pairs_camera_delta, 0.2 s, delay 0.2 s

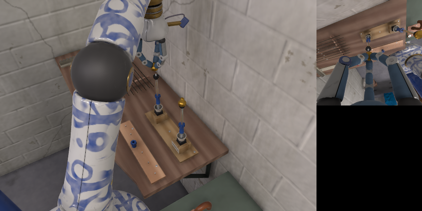R -12 -130 759, 4 72 69, -32 67 -67, 7, tips 0 -11 146, 10 5 146, -11 6 146. Camera 699, -5 -71 -70

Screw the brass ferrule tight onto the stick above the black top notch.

position x=+1 y=+0 z=+5 rotation rx=+0.1 ry=-0.6 rz=-0.4 grip=-7 thumb thumb_x=+0 thumb_y=+6 thumb_z=-3 index index_x=-7 index_y=-4 index_z=-4 middle middle_x=+7 middle_y=-4 middle_z=-3
